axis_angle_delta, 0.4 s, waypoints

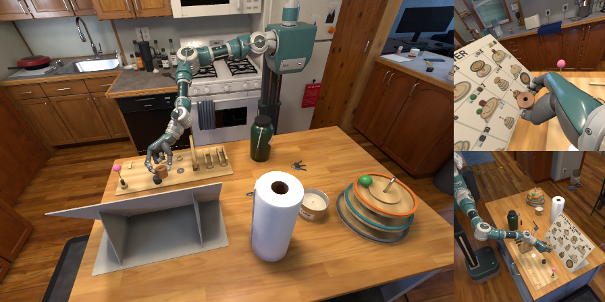R 534 -681 139, 78 -1 -62, 0 -100 1, 35, tips 15 20 124, 24 71 125, 6 70 125, -10 43 56, -22 42 51. Base. Camera 1121 -534 667, -76 14 -64, 21 98 -4

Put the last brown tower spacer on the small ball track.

position: 7.2 12.4 4.5; rotation: -0.04 -0.26 0.96 19.8; gripper: 2.0; thumb: 0.2 2.2 -0.5; index: -0.1 -1.2 -0.3; middle: 0.0 -1.0 -0.3; ring: 0.0 0.0 0.0; little: 0.1 0.0 0.0
base: 0.0 0.0 0.0
